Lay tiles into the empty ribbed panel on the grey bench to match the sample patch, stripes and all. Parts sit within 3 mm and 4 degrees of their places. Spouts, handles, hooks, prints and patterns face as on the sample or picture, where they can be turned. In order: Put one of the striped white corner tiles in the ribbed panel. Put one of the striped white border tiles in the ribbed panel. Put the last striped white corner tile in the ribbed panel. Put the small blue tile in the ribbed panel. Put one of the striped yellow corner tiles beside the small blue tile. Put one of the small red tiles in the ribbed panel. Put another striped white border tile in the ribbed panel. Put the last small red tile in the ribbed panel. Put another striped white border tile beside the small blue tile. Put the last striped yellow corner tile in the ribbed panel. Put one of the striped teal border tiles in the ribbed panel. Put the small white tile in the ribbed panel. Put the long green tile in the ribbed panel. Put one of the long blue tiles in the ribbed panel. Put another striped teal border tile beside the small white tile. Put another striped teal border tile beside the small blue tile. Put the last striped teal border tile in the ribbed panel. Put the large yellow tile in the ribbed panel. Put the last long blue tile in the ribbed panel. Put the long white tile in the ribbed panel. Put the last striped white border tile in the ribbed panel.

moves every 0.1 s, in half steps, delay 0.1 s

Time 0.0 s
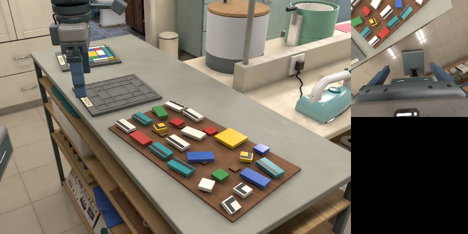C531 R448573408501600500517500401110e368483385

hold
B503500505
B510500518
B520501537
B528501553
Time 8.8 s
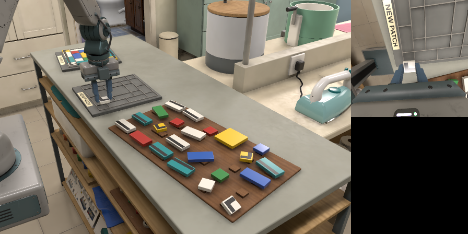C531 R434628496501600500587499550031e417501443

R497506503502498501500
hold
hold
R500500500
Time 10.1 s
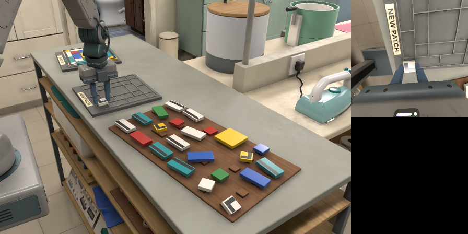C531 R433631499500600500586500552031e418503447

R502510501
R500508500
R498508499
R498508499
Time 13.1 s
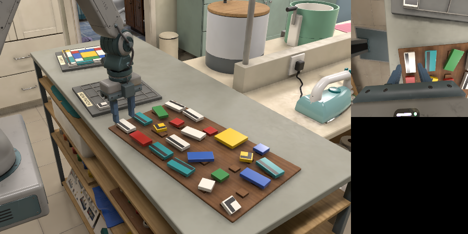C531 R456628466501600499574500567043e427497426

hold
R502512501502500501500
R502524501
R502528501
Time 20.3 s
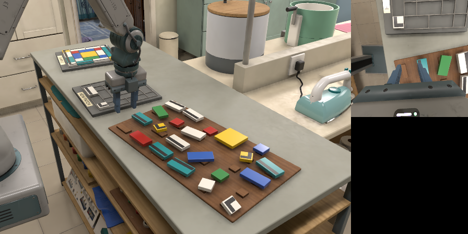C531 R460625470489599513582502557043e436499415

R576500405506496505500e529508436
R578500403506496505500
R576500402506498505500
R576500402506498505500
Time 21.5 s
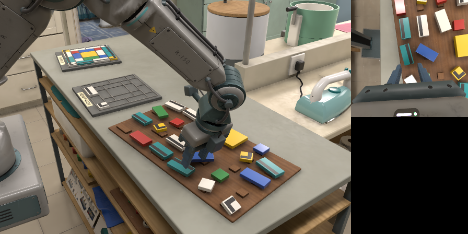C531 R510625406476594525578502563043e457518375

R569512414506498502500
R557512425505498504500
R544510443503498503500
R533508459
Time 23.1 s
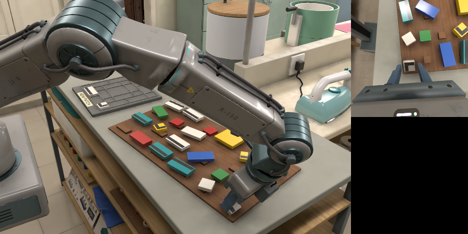C531 R526632384473591530576501565043e465535366

R499510502
R498506499
hold
R500502500500500500460
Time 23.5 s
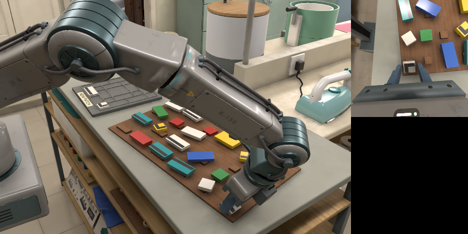C531 R526634384473591530576501565043e466536366

R500500500500500500460
R500500500500500500461
hold
R500498500
R500486500
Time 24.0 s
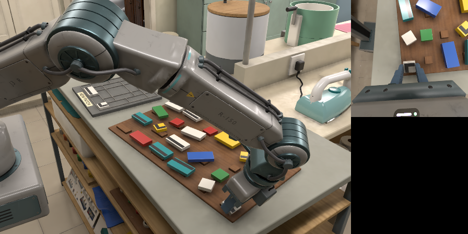C531 R526634384473591530576501565031e466536365

R499474504500502500500
R492468519500506500500
R481468539499510502500
R470474566496518505500
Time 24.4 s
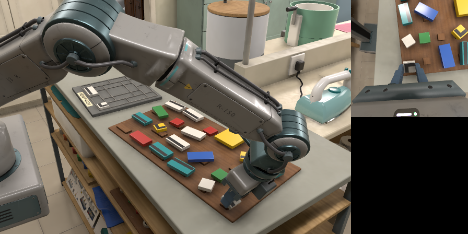C531 R525630386474591531577501564031e464533366

R460478588495524506500
R453484606495530506500
R447488617495532506500
R445492620495534506500
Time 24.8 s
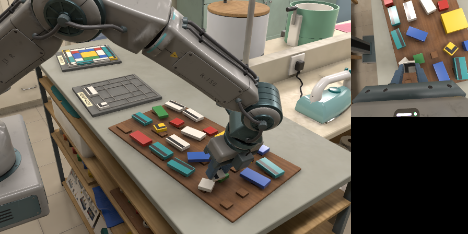C531 R517625404476592532587506549031e460522374

R445496620495534506500
R446498618493534505500
R448498620492534504500
R446498621492534504500
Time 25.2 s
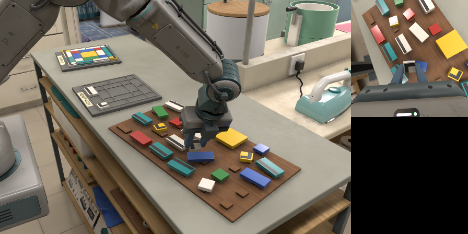C531 R506624430481592534596511525031e455512387

R445500620492534504500
R446500618491534505500
R448498620491534505500e471484590
R446500621491532505500
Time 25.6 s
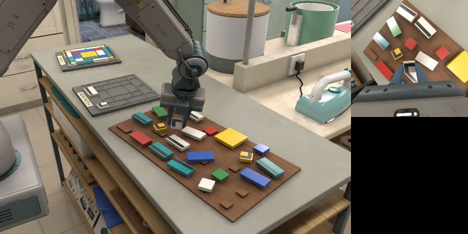C531 R493624460487594532599515495031e448506409

R446500621490532502500
R448500620490534502500
R446500618489534501500
R446500618489534501500
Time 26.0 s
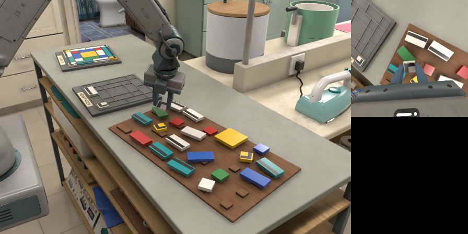C531 R483624483491596528595517473031e442506424

R446500621488532503500
R446500621488532503500
R446500621489534501500
R446500621487534500500
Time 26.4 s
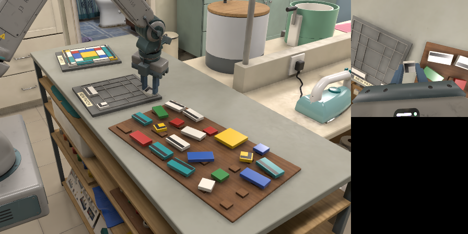C531 R470624513496598520583514447031e429511450

R448504620487532500500
R446508621487532500500
R447510617487532500500
R453512606487530500500
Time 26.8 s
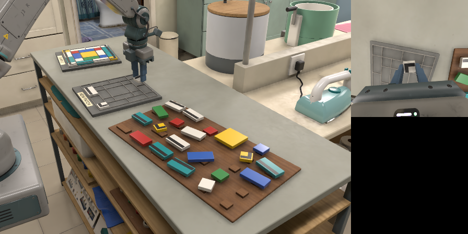C531 R458625539499599510568508427031e418525470

R460516594489526501500
R470516573492518501500
R479516552496512499500
R488512531498508499500
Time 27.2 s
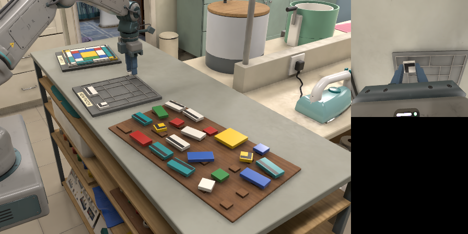C531 R450628556500600502555502417031e415540480

R492510517498506499500
R498506506
R500502503500500500500
hold
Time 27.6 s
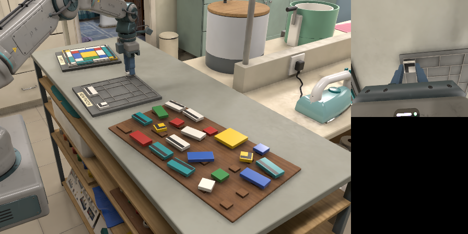C531 R448630561501600500551500414031e414547483

R501500498
hold
hold
hold
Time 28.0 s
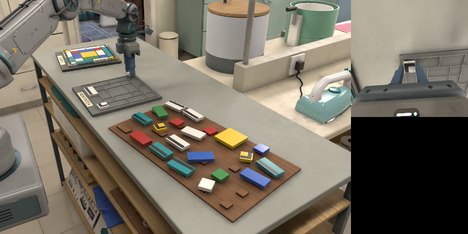C531 R449630561501600500552500414031e414547483

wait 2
R500504500
R500510500
R500514500
R501512498
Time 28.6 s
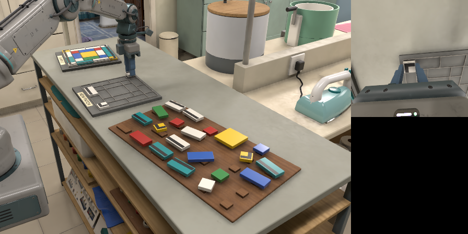C531 R449632561501600500552500414031e414548483

R501510498
R500508500
hold
hold
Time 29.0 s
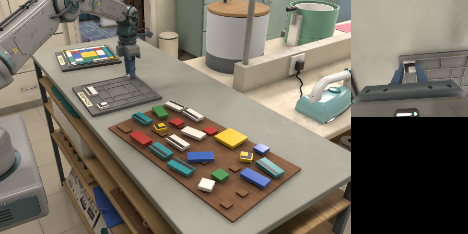C531 R449633561501600501552500414031e414549483

R498500499
R498496499
R500494500
hold
hold
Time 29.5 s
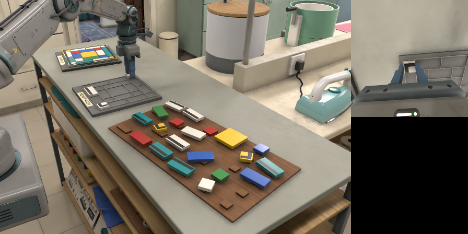C531 R449632561501600501552500414031e414548483

hold
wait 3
R502500501495500506500
R504500501492500514500
R504506501494500511500
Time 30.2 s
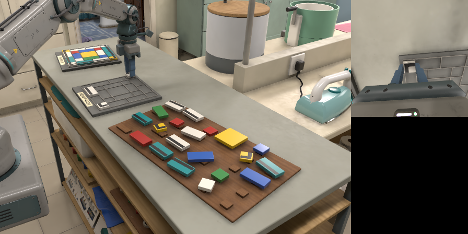C531 R448632561499600499552500414031e415550484

R500508500
R497508500
R498510499
hold
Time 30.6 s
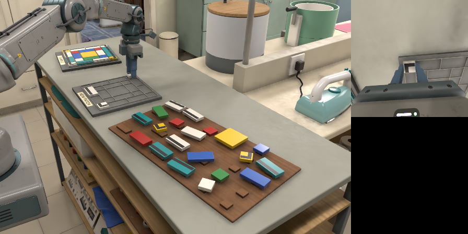C531 R449633561495600497552500414031e418556484

hold
R498502499
R498496499
R498494499
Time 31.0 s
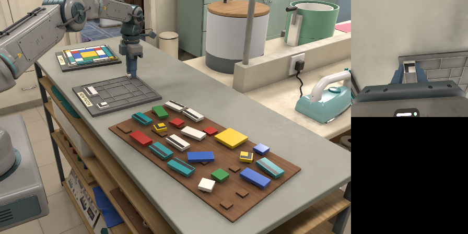C531 R449633561494600496552500414031e417555484

hold
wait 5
R500500500
R500502500
R500506500
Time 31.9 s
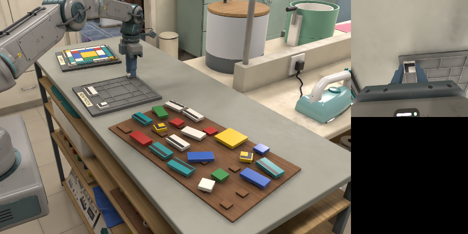C531 R449632561494600497552500414031e417555484

R500508500
R500508500
R500510500497500500500
hold
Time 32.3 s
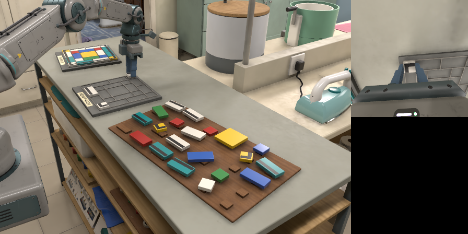C531 R449633561495600497552500414031e418556485

hold
hold
R500502500
R500496500
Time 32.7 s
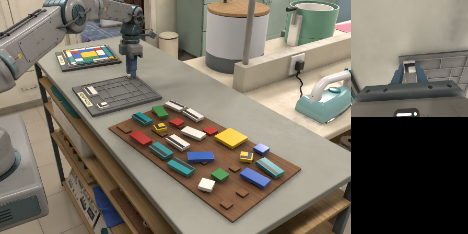C531 R449633561494600496552499414031e418557485

R500494500500500500500
hold
hold
hold
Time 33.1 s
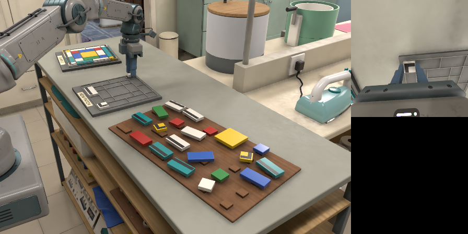C531 R449632561494600496552499414031e418556484

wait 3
R498500499504500495500
R498500496506500492500
R497498495506500492500
R498502496505500494500
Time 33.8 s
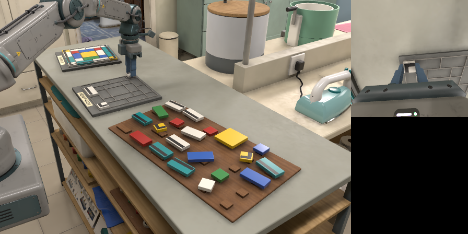C531 R449632561498600499552500414031e415550483

R498504499
R500506500
R500508500
R500506500
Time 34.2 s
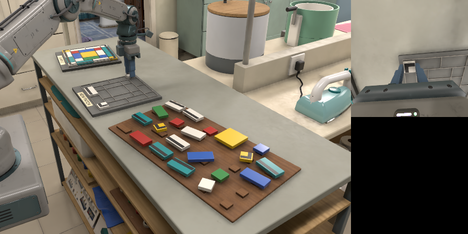C531 R448633560500600500552500414031e414549483

R500502500
hold
hold
hold
R500500500500500500512
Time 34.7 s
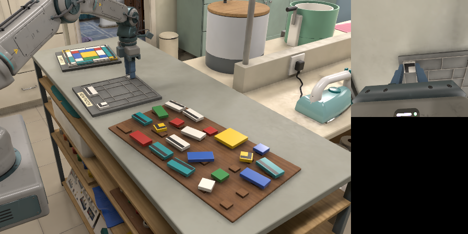C531 R448634561500600500552500414031e414549483

hold
hold
hold
R500492497
R501480498
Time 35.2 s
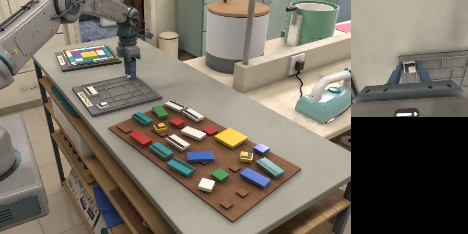C531 R448634561500600500552500414043e414549484

R506472492
R519472477500498500500
R538474456
R554476436500498500500
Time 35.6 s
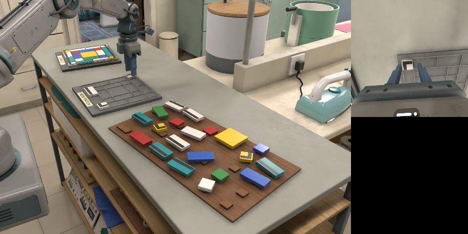C531 R450629558500600500552500415043e415544482

R570482420500496500500e522442464
R578488409500494500500e528446459
R583492403
R584494398498496499500
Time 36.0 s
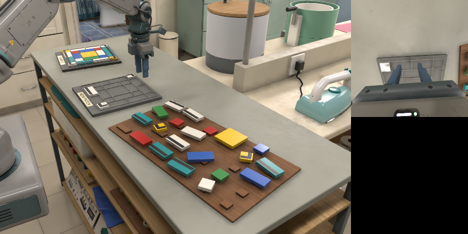C531 R467625539500600501555500416043e422530471

R584496398498496499500
R585500401499496502500
R585500401499496502500
R585500401500496500500
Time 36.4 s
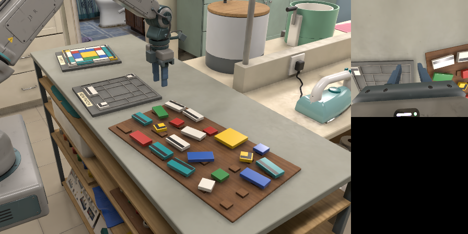C531 R485625517500600500557500418043e432524461

R583500403500494500500
R586500402
R585500401498496499500
R585498401498496499500
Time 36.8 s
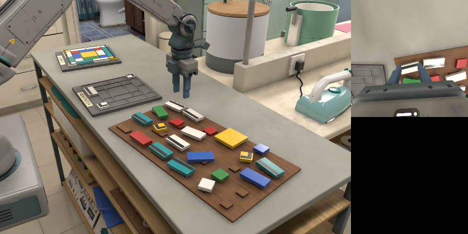C531 R501625498500600500560500420043e440522453

R585498401500496500500
R585500401500496500500
R585502401500494500500
R585504401
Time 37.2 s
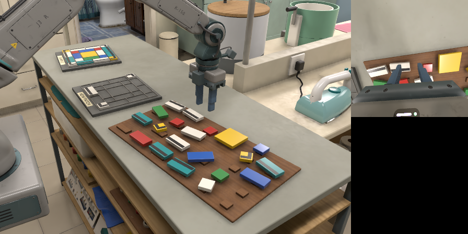C531 R520625477500600500562500422043e450524442

R586506402500496500500
R585506401500496500500
R580508407500496497500
R571508418500496497500
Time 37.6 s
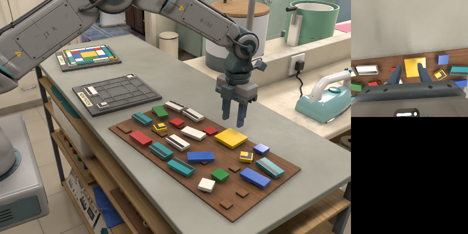C531 R540626452500600500565500424043e464533428

R557508435
R543508450500498500500
R529506467
R518502481
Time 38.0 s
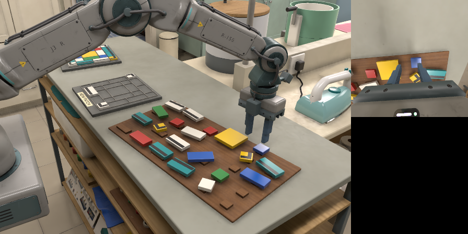C531 R551628439500600500567500426043e470540422

R508500491
hold
hold
hold
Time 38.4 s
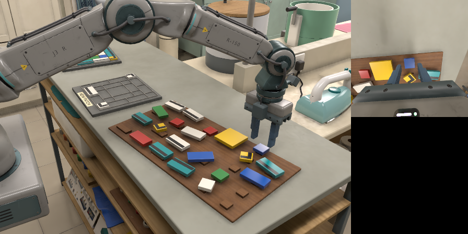C531 R553628437500600500567500426043e471541421

R501512498
R503524497
R501526498
R500522500
